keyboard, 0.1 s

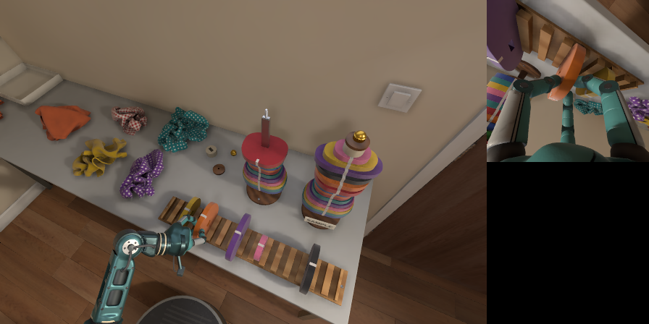R -210 786 275, 25 79 56, -90 -1 43, 21, tips 0 -21 152, 15 9 150, -16 9 152. Base. Camera 1692, -5 82 57, 100 6 0

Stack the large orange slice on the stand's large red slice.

> r1 x20 index 1 1 1
